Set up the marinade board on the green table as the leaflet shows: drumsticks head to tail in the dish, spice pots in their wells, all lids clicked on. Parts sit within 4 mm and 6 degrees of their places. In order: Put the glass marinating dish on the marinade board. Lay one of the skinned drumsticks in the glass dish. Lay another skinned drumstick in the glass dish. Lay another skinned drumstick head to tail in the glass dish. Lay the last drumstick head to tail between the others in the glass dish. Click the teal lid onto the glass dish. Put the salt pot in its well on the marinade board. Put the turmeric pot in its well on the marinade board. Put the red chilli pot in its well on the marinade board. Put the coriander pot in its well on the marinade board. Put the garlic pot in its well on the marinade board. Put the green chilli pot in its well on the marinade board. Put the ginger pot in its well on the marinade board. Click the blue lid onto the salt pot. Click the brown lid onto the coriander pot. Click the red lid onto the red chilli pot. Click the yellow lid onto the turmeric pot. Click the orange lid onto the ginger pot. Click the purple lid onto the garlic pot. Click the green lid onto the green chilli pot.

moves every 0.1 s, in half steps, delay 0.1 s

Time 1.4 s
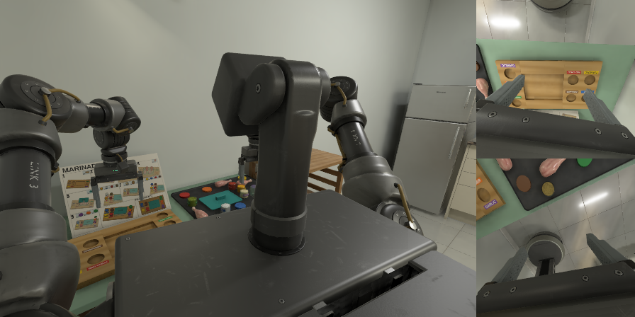C517 R520589460500600500590500544110e571512424 L411595421500600500410500456110e409518358

hold
R500496500 L500496500
R500484500e500484500 L500484500e500484500
R500468500e500468500 L500466500e500466500
R500450498e500452500 L500450500e500452500
R500442498e499448498 L500442498e504448499
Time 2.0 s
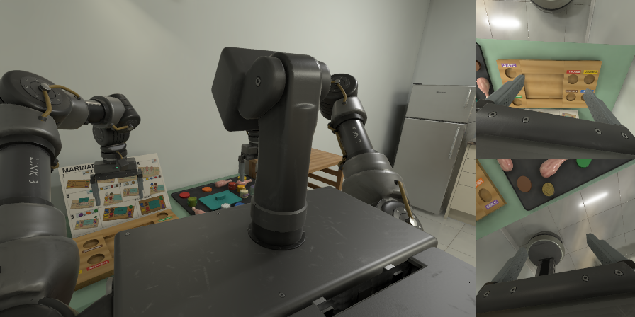C517 R520586460500600500590500544110e571509423 L411592421500600500410500456110e410515358

R500440498e499448496 L500442498e504448499
R500448500e499452498 L500448500e502452499
R500454500e500454500 L500456500e500456500
R500458500e500454502 L500458500e500456502
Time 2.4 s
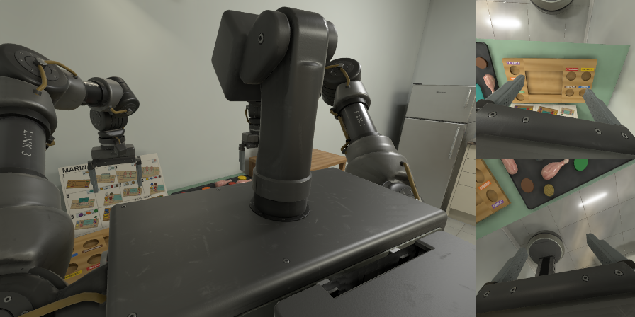C517 R520576460500600500590500544110e571499423 L411581421500600500410500456110e410505358

R500454500e500454500 L500454500e500454500
R500456500e500454500 L500454500e500454500
R500454500e500454500 L500454500e500454500
R500462498e501458504 L500462498e496458501
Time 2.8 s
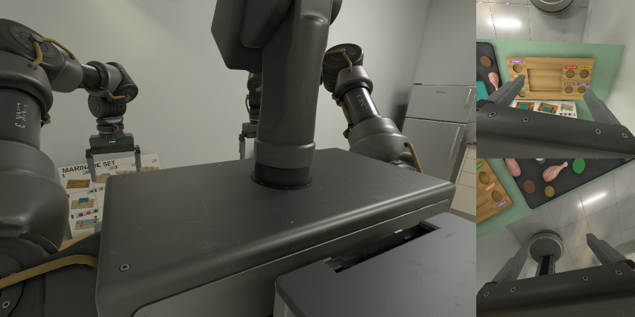C517 R520567460500600500590500544110e571490423 L411572421500600500410500456110e410496358

R500474500e503468505 L500474500e494468501
L500490500
hold
hold
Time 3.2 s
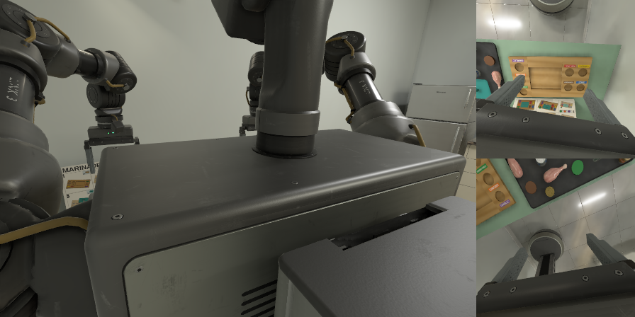C517 R520562460500600500590500544110e571484424 L411567421500600500410500456110e409490358

hold
hold
hold
B500500496
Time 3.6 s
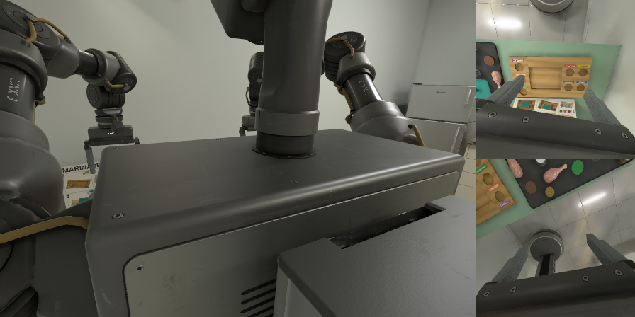C517 R520562460500600500590500544110e571484424 L411567421500600500410500456110e409490358

B500500488
B500500478
L504498501 B500500468
R506500499 L506498501 B500500459
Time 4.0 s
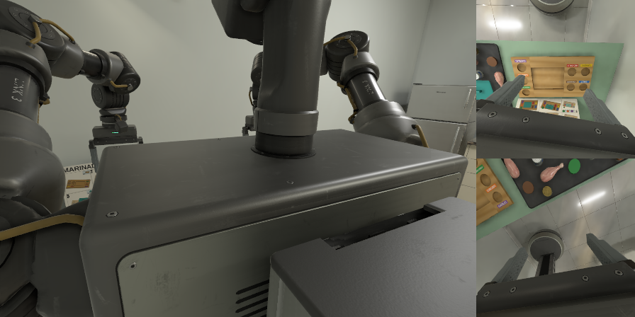C517 R524562460500600500591500541110e574484422 L414567424500600500409500459110e411490361

B500500450
B500500443
L502500500 B500500436
R502498499 B500500429
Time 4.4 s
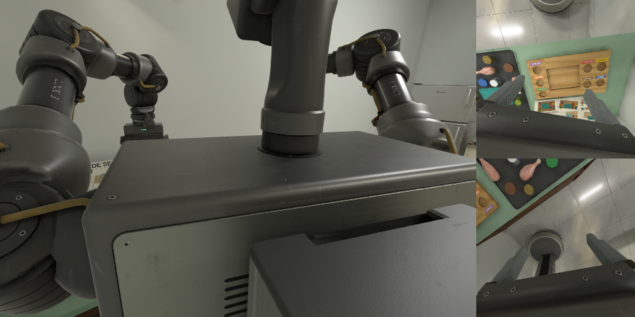C517 R546562457500600500596500529110e590484413 L432567438500600500404500471110e420490375

B500500424
L504498499 B500500420
R502500499 B500500416
B500500414
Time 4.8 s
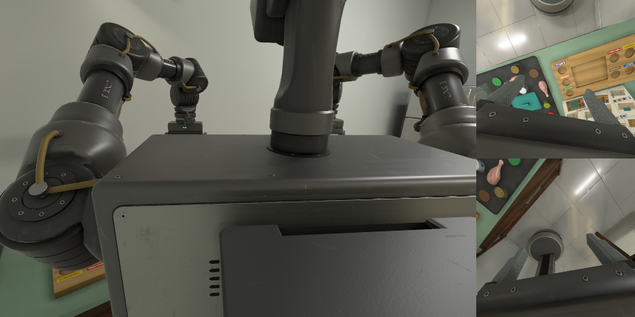C517 R578562448500600500600500508110e612484396 L462567453500600500400500492110e438490394

B500500415
B500500415
B500500416
B500500416
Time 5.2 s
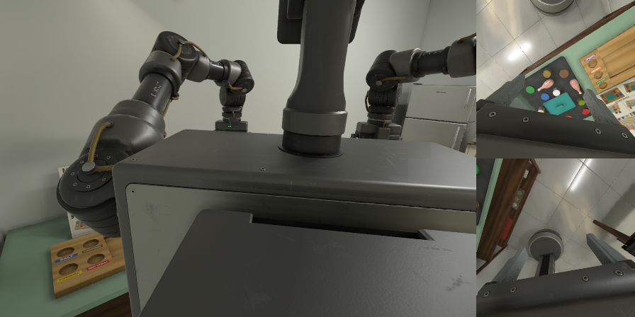C517 R612562429500600500599500483110e632484370 L501567462500600500401500517110e463490411

B500500422
B500500425
B500500432
B500500438
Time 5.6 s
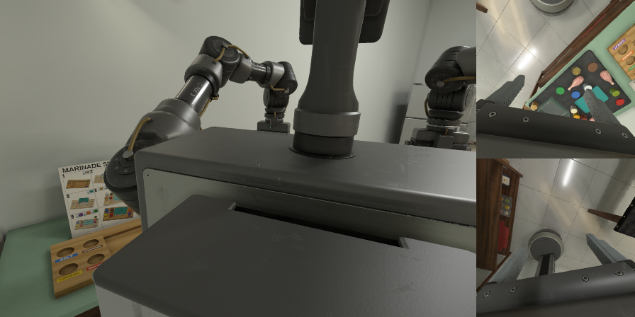C517 R638562405500600500592500461110e644484343 L538567462500600500408500539110e489490421

B500500446
R498498501 L496500501 B500500454
B500500463
R497500503 B500500472
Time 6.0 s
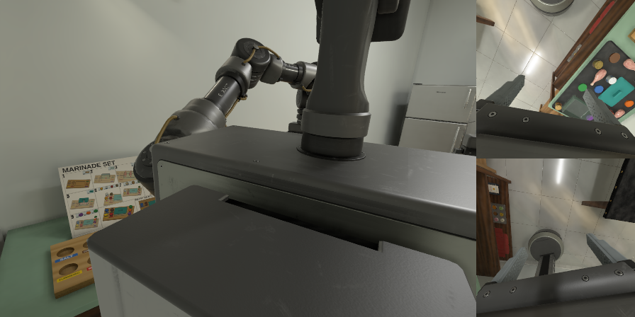C517 R653562384500600500585500447110e649484322 L563567457500600500415500553110e508490425

B500500481
R497500503 L498500501 B500500491
R497498503 L496500501 B503500499
B509500504
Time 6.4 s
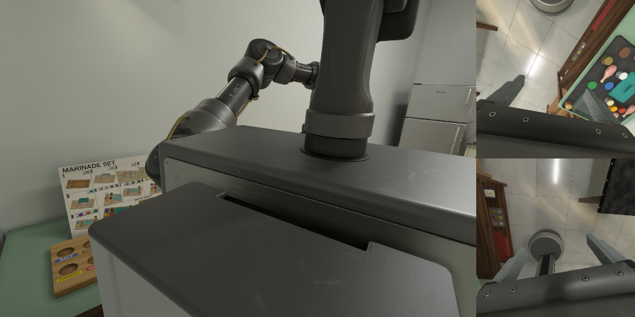C517 R658562376500600500581500442110e650484314 L572567454500600500419500558110e515490425

B517500508
B524500512
B532500515
L503502505 B540501518
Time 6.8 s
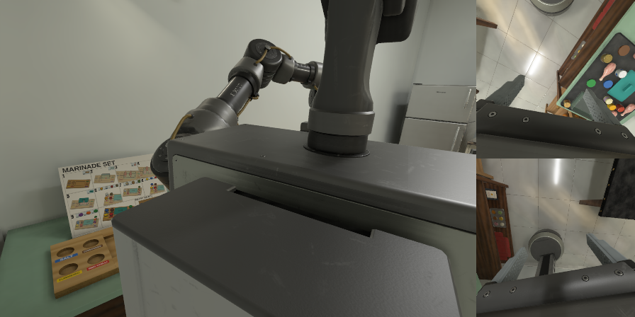C517 R658561382500600500582500443110e653484322 L571567458500600500418500557110e516490430

B546501521
B552501522
B557501523
R500500502 L500500502 B563502527
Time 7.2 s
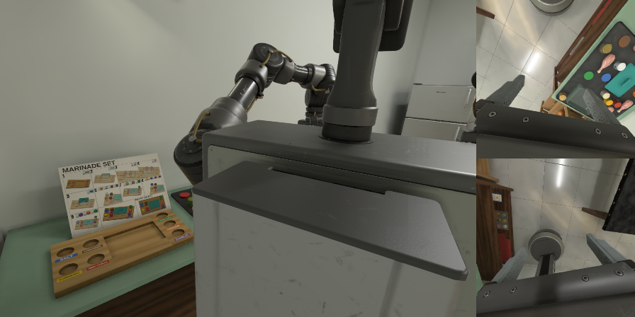C517 R665562407500600500585500448110e662484344 L573567478500600500415500552110e519490445

B566502529
B568502529
R498500501 B571502530
B571502531
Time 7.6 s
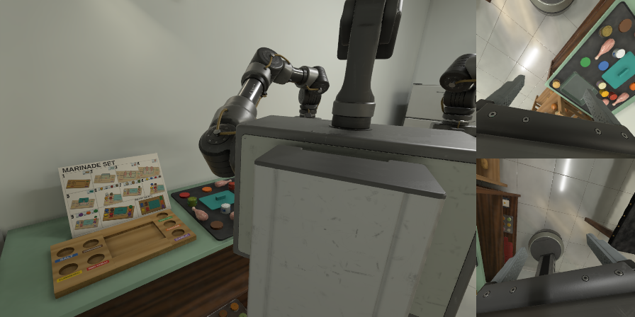C517 R671562441500600500589500455110e672484379 L574567504500600500411500545110e522490467

B572502530
B572502531
B571502531
B568502529
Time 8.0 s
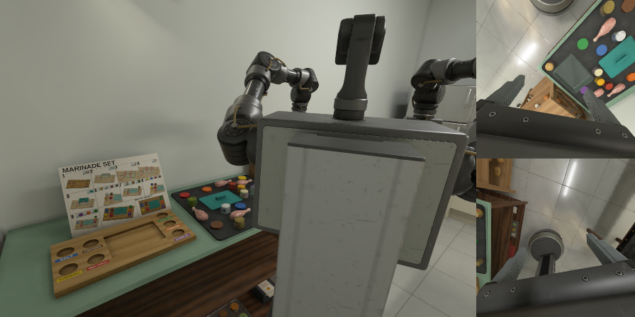C517 R674562479500600500593500463110e681484417 L572567533500600500407500537110e524490492

B565502527
B561502526
B556501524
B550501520
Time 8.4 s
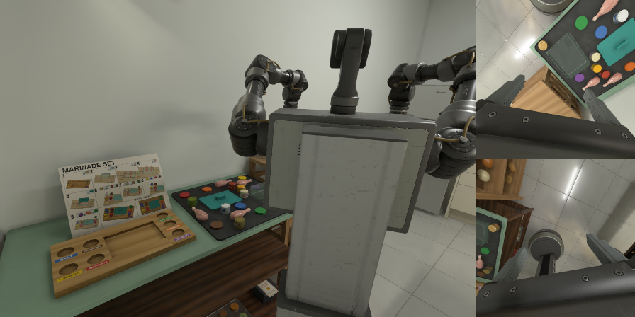C517 R674562510500600500595500470110e686484453 L568568557500600500405500530110e523490514

B544501518
B538501517
R499498496 L500500498 B530501513
L499498494 B523500510
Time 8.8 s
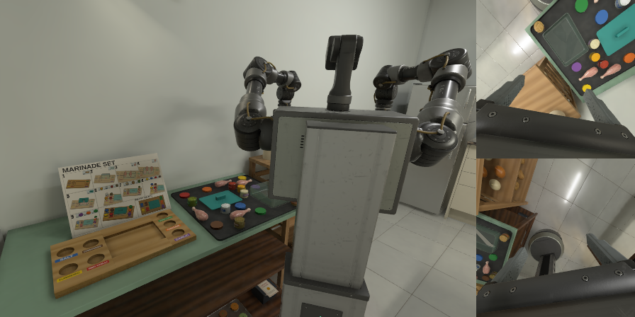C517 R672562538500600500597500477110e688484477 L563568578500600500403500523110e522490530

B515500505
hold
hold
hold
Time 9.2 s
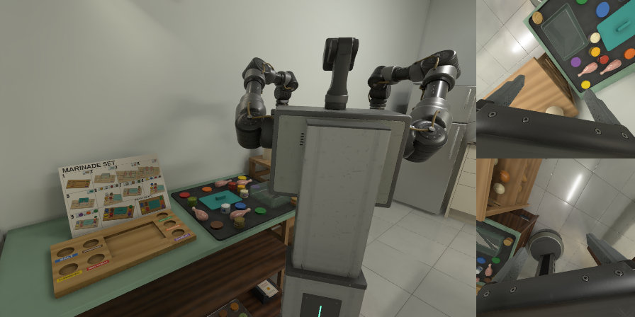C517 R672562547500600500598500478110e689484486 L562568585500600500402500522110e521490536

R499498498
L500500502
hold
hold
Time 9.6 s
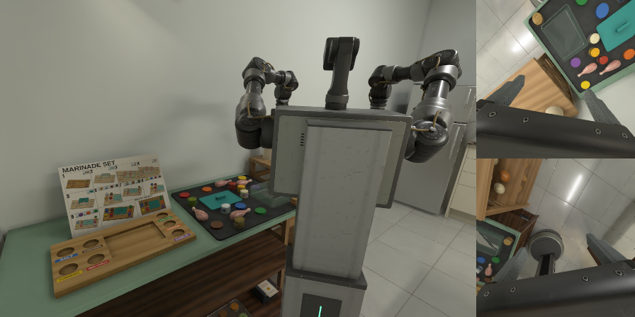C517 R671561546500600500598500478110e689484486 L562567584500600500402500522110e521490535

hold
hold
hold
hold
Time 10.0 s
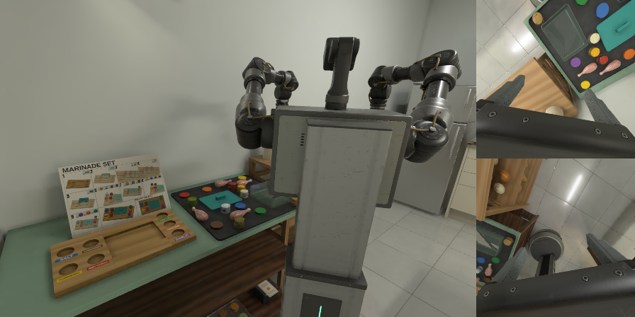C517 R671562546500600500598500478110e689484486 L562567584500600500402500522110e521490535

L492520490500522500460
L483542475500544500460
L472564461500568500460
L466574455500580500460
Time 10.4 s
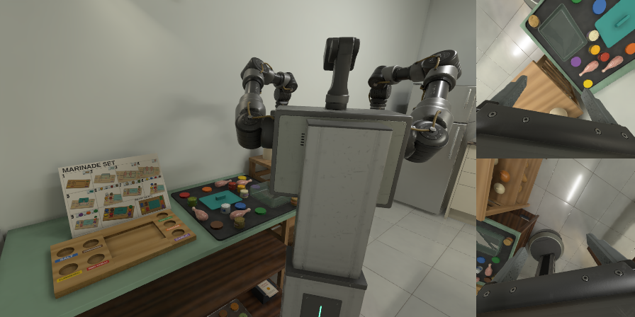C517 R672562546500600500598500478110e689484486 L561571582500600500406500534095e518491536

L464582452500586500460e437528516
L465584450498588500462e441536517
L466584451498590500500e442546519
L466582453500588500500e449544517
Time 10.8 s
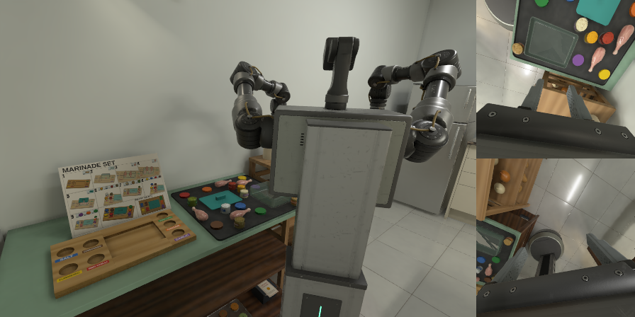C517 R671562546500600500598500478110e689484486 L554586573500600500438500578037e506495539

L465582450500588500500e453546516
L465582450500588500500e457552516
L465584450500590500500
L466582453500588500500
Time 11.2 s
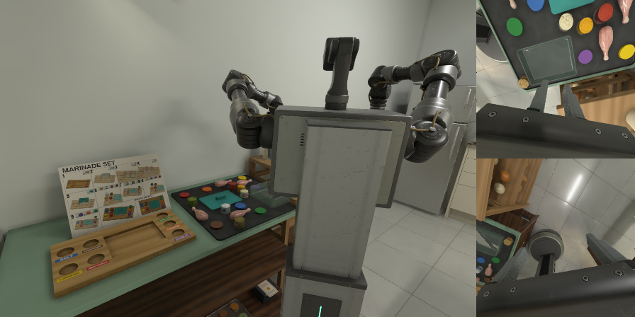C517 R671562546500600500598500478110e689484486 L549600565500600500485500599028e497504542

L466586451500590500500e468560513
L466586451500588500500e468566513
L466596453498584500500e466584514
L467600457500578500500e472588512
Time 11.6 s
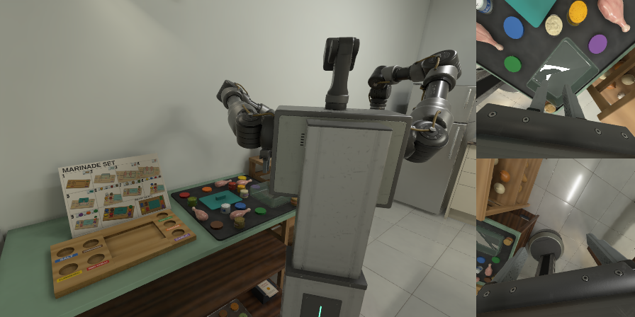C517 R671562546500600500598500478110e689484486 L541618554500600500549500587028e491516544

L477592468500556500500e481586510
L486574480500534500500e482576506
L496542493500514500500e491554502
Le492524500
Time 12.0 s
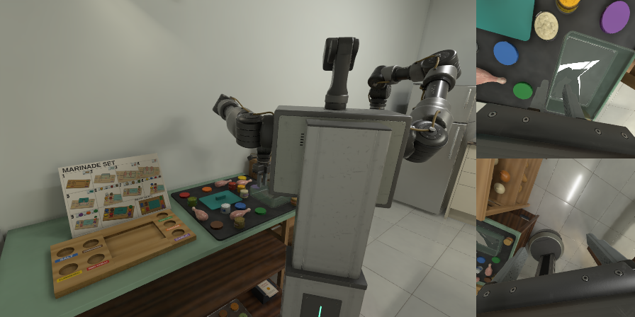C517 R671562546500600500598500478110e689484486 L537636548500600500579500561028e486532546

hold
hold
L500502500
L500512502
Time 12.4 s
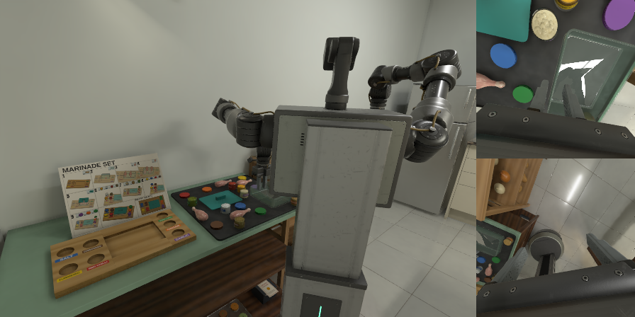C517 R671562546500600500598500478110e689484486 L536638548500600500580500559028e486535546

L501532502
L500548500
L500556500
L500550500
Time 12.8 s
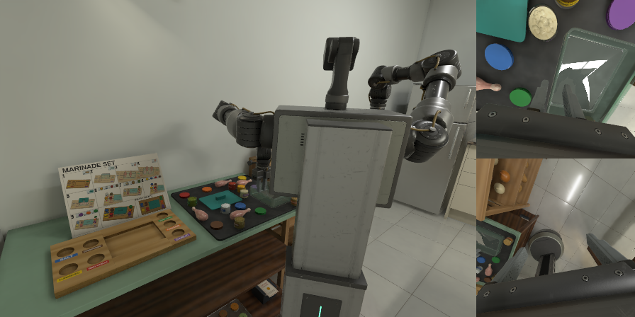C517 R671562546500600500598500478110e689484486 L537643548500600500580500560028e487539547

L500540500
L500524498
L500512500
hold
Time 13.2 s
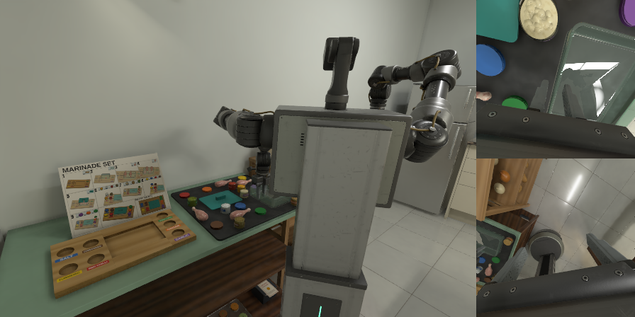C517 R671562546500600500598500478110e689484486 L537651548500600500580500560028e488545547

L500500500
L500498500500500500472
hold
hold
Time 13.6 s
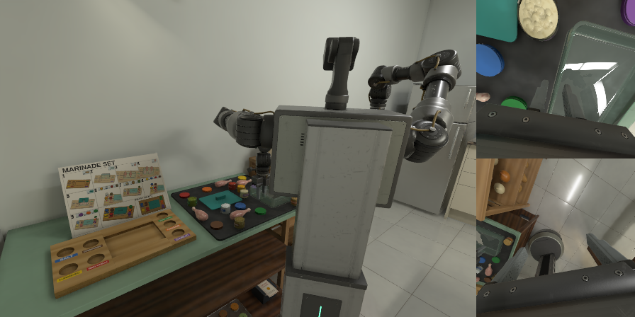C517 R671562546500600500598500478110e689484486 L537651548500600500580500560022e488545547

hold
hold
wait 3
L500476500
L500450500e494460501
